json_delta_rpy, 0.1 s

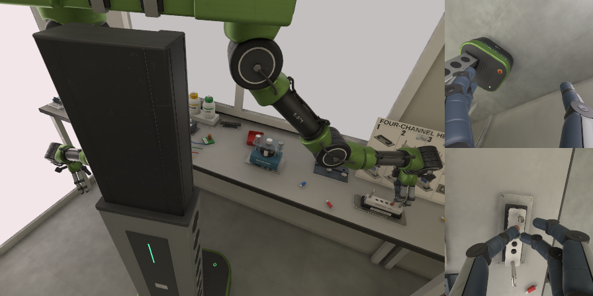R 247 -855 946, -15 -16 -98, -99 6 15, 10, tips 0 -9 145, 12 30 146, -12 7 145. L 195 548 764, -4 -24 -97, 87 47 -15, 126, tips 0 75 145, 12 -74 147, -12 -74 147. Base. Camera -487 -251 1663, 77 13 -63, 19 -98 4

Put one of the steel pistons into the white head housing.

{"right": {"position": {"x": -0.1, "y": -0.4, "z": -3.9}, "grip": 0.00}}
